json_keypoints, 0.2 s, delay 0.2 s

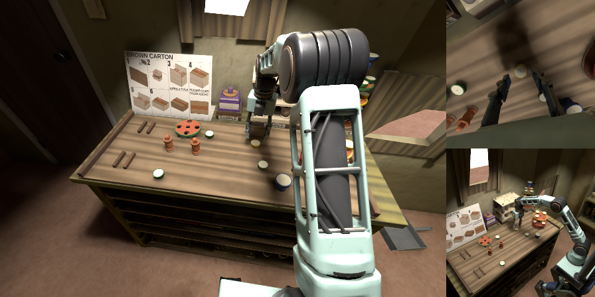R 611 92 85, 0 0 -100, -20 -98 0, 56. Base. Head 8 45. Camera 1 146 605, 70 10 -71, 14 -99 0
{"arm": {"points": [610.1, 92.1, 205.2, 618.1, 128.8, 85.1, 603.0, 54.6, 85.4]}, "base": [0.0, 0.0, 0.000], "head": [0.136, 0.786]}

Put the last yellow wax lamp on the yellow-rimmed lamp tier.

{"arm": {"points": [610.8, 92.2, 201.0, 618.9, 128.9, 80.9, 603.7, 54.6, 81.1]}, "head": [0.137, 0.788]}
